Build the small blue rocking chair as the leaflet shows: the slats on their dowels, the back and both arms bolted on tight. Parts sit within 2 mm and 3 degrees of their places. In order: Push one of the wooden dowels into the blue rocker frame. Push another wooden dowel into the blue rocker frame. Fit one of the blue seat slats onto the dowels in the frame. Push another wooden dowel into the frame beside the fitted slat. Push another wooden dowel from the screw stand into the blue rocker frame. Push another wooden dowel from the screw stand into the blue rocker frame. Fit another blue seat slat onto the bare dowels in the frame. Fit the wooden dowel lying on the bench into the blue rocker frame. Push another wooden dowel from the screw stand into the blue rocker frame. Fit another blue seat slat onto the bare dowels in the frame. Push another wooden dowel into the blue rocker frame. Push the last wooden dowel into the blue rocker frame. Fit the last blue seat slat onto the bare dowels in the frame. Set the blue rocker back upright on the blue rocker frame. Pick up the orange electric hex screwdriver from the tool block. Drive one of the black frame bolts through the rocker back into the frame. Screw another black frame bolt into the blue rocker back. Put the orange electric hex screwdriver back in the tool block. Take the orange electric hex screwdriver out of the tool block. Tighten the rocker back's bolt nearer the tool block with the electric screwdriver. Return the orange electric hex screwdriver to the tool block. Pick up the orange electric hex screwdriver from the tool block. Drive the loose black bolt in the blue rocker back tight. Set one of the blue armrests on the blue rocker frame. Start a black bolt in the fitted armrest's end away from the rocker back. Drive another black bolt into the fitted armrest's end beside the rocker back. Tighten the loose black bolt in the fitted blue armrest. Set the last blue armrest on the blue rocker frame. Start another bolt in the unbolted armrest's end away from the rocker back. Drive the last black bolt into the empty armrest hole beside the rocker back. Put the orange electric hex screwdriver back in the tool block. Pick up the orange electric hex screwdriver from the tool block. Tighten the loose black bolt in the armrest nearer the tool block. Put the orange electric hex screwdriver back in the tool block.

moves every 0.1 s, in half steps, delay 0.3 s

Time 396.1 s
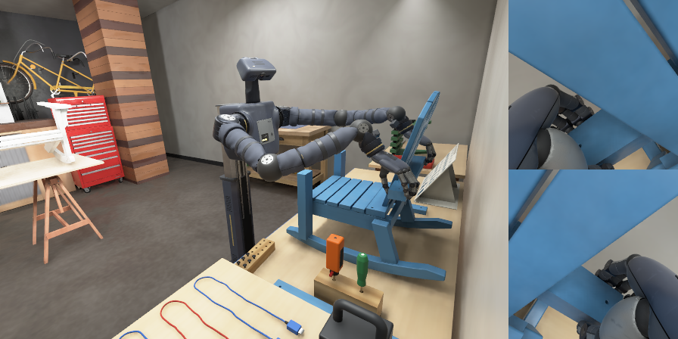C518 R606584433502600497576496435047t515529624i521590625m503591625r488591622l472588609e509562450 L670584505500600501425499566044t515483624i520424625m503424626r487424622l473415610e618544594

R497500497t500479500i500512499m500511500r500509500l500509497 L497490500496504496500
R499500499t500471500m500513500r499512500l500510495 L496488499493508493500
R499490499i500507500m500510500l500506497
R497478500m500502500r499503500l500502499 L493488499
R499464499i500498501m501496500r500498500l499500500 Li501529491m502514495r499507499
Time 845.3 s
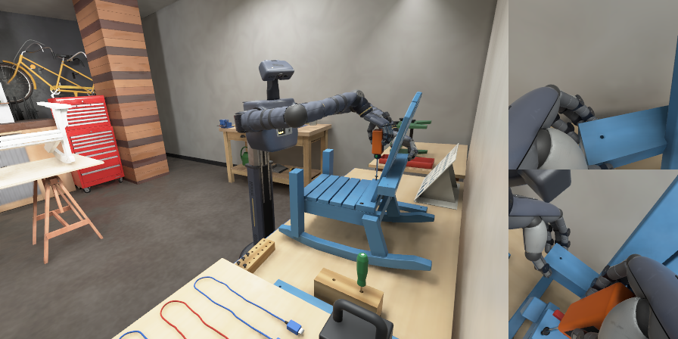C518 R635564523501600500583499444036t518520624i520571625m504570625r487569622l472567609e541527504 L663583523464576447418500557044t515483624i520425625m504424626r487432622l472429609e656531641

hold
hold
hold
hold
R501530496
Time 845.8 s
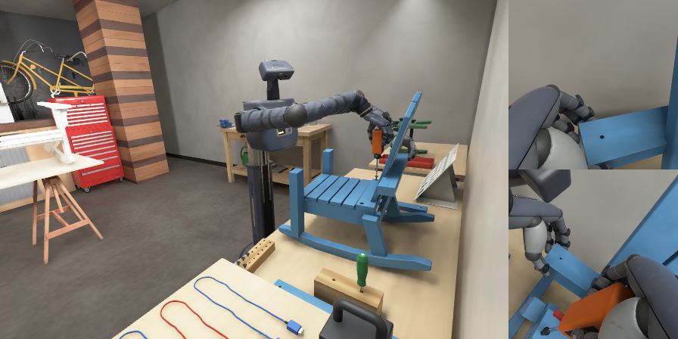C518 R635564523501600500583499444036t518520624i520571625m504570625r487569622l472567609e541527504 L663583523464576447418500557044t515483624i520425625m504424626r487432622l472429609e656531641

hold
hold
hold
hold
hold
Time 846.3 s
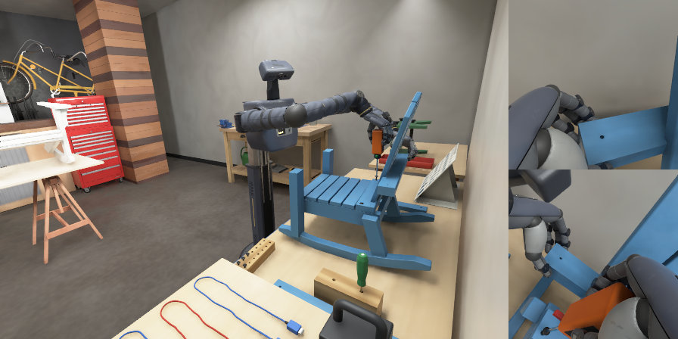C518 R635564523501600500583499444036t518520624i520571625m504570625r487569622l472567609e541527504 L663583523464576447418500557044t515483624i520425625m504424626r487432622l472429609e656531641

hold
hold
hold
hold
hold
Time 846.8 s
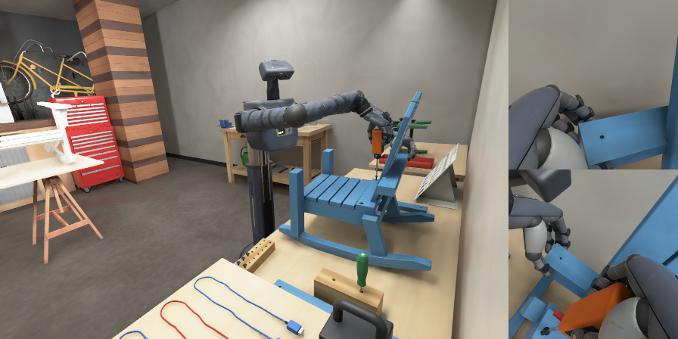C518 R635564523501600500583499444036t518520624i520571625m504570625r487569622l472567609e541527504 L663583523464576447418500557044t515483624i520425625m504424626r487432622l472429609e656531641

hold
hold
hold
hold
hold
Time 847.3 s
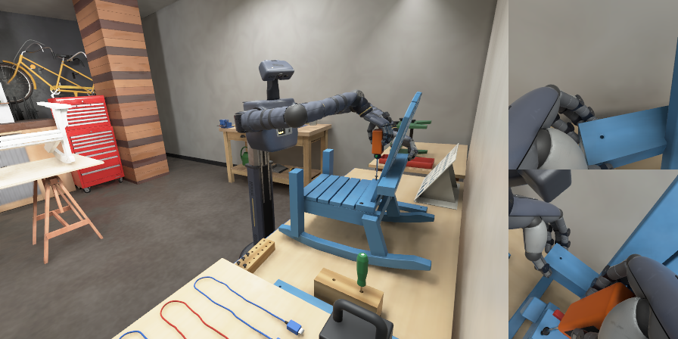C518 R635564523501600500583499444036t518520624i520571625m504570625r487569622l472567609e541527504 L663583523464576447418500557044t515483624i520425625m504424626r487432622l472429609e656531641

hold
hold
hold
hold
hold
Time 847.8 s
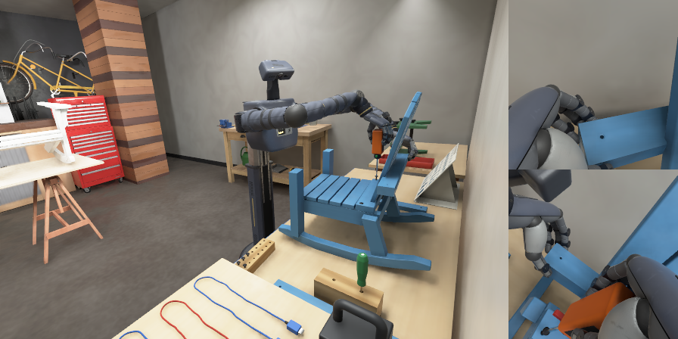C518 R635564523501600500583499444036t518520624i520571625m504570625r487569622l472567609e541527504 L663583523463576447418500557044t515483624i520425625m504424626r487432622l472429609e656531641

hold
Rt500532490 Lr501502500
hold
hold
Lt506454482r501500500
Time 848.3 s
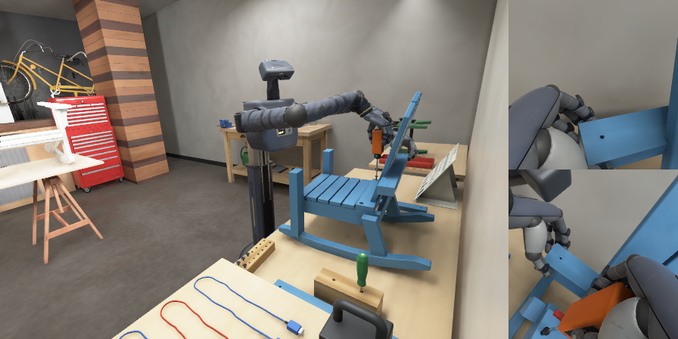C518 R635564523501600500583499444036t518520624i520571625m504570625r487569622l472567609e541527504 L663583523463576447418500557044t514483624i520425625m504424626r487432622l472429609e656531641

hold
hold
hold
hold
hold
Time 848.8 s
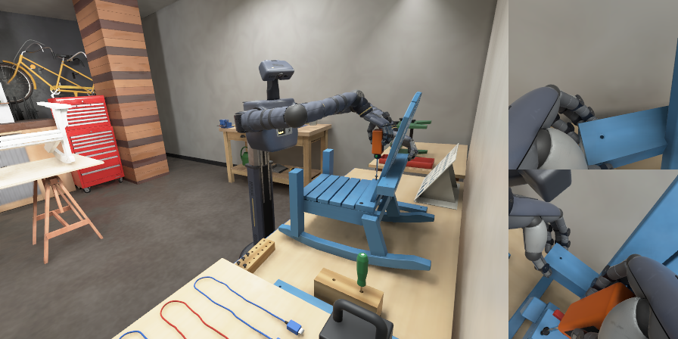C518 R635564523501600500583499444036t518520624i520571625m504570625r487569622l472567609e541527504 L663583523463576447418500557044t514483624i520425625m504424626r487432622l472429609e656531641

hold
R503516500 L506502497
R506504503 L504502499
R506502503
hold
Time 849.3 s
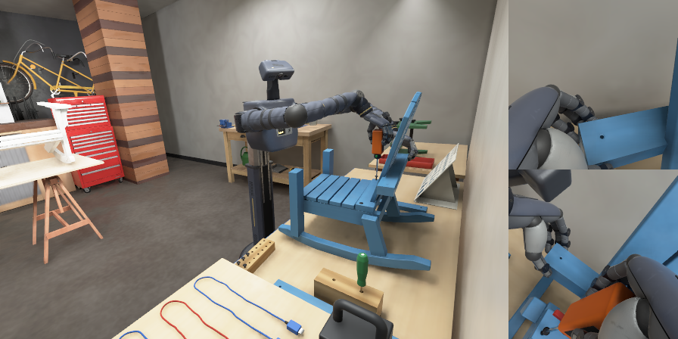C518 R635564523501600500583499444036t518520624i520571625m504570625r487569622l472567609e541527504 L663583523464576447418500557044t514483624i520425625m504424626r487432622l472429609e656531641

hold
Rt500531491i500483496
hold
hold
hold
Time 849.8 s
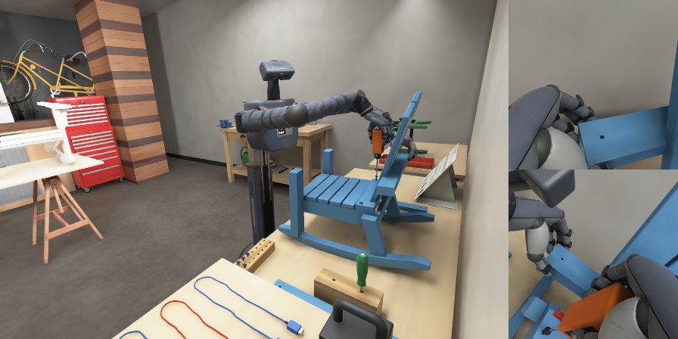C518 R636564523500600501582500443036t518520624i520571625m503570625r487569622l472567609e542527505 L663583523463576447418500557044t514483624i520425625m504424626r488432622l472429609e656531642

Rt500530491m501491497
hold
R500506497t500529492
R500510494
R500516494i500484496e497502497 L504502499
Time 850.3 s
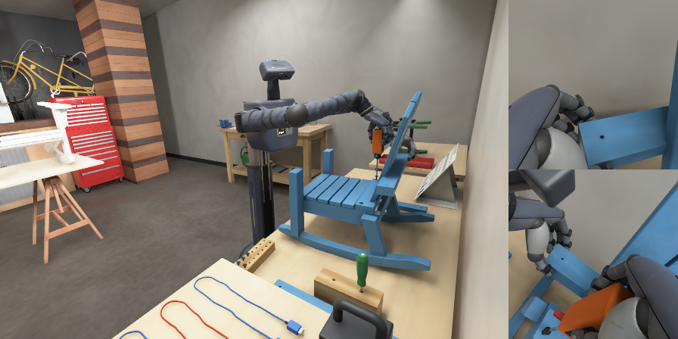C518 R636564523500600500582500443036t518520624i521571625m504570625r487569622l472567609e542527505 L663583523463576447418500557044t514483624i520425625m504424626r488432622l472429609e656531642

R501520496e499502499 L506502497
R501524496 L507502496t507454482m500518494r501502500
R501530496t501531491i499483496 L508502494
R501530496t501533490i499482495m500490497 L511502494
Rt501534489i499481495 Lr501499500
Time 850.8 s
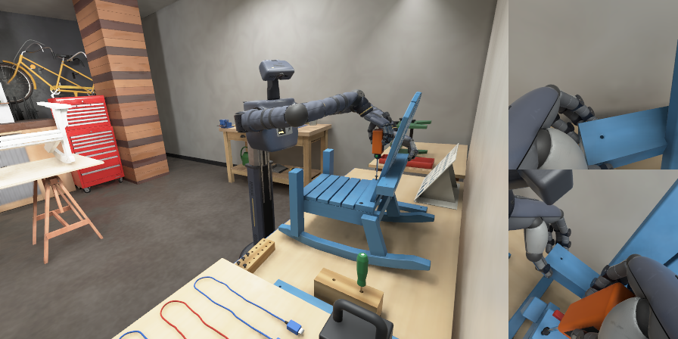C518 R636564523501600500583500444036t518520624i521571625m504570625r487569622l472567609e541526505 L663583523463576447418500557044t514483624i520425625m504424626r488432622l472429609e656531641

Rt501535489r501495499
Rt501536488i500480495
R503530494 Li500526492r501502500
hold
Rt501535489i499481495
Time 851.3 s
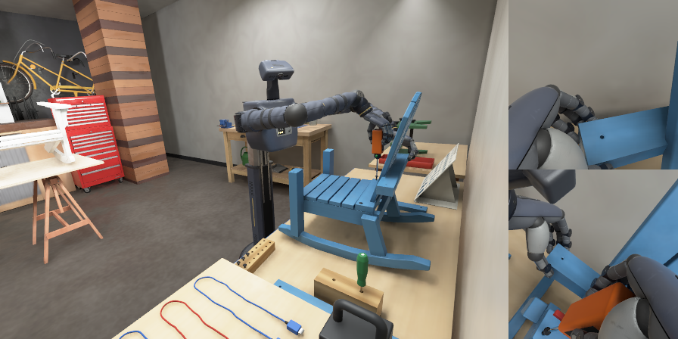C518 R636564523501600500583499444036t518520624i520571625m504570625r487568622l472567609e541527504 L663583523463576447418500557044t515483624i520425625m504424626r488432622l472429609e656531641

Lr500499500
hold
Rt500533489
Lr501502500
hold
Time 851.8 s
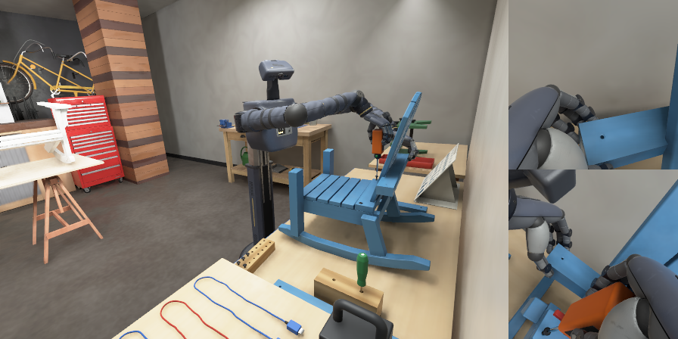C518 R636564523501600500583499444036t518520624i520571625m504570625r488568622l472567609e541527504 L664583523463576447418500557044t515483624i521425625m504424626r487432622l472429609e656531641

hold
Lr501499500
hold
R501530496
Lr501502500
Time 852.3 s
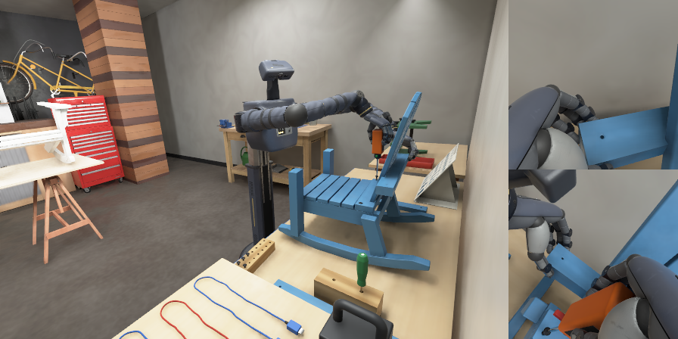C518 R636564523501600500583499444036t518520624i520571625m504570625r488568622l472567609e541527504 L664583523463576447418500557044t515483624i521425625m504424626r487432622l472429609e656531641

hold
hold
Lr500499500
hold
hold
